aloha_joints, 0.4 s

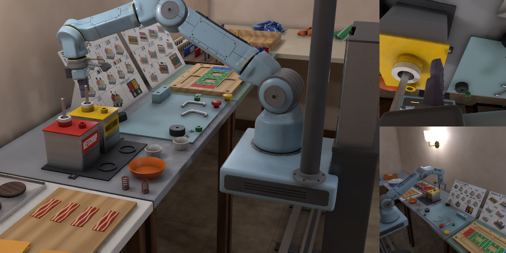R joints 8 56 31 58 -52 93 -32, 701 59 157, -10 1 -99, 38 -92 -5, 69. Torso joints 513. Base. Camera -178 1432 688, 32 -87 -38, -94 -34 -1
[0.141, 0.977, 0.536, 1.015, -0.901, 1.615, -0.556, 0.96, 0.513, 0.000, 0.000, 0.000]

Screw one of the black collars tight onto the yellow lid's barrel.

[0.271, 1.050, 0.535, 0.974, -0.947, 1.649, -0.774, 0.96, 0.514, 0.000, 0.000, 0.000]
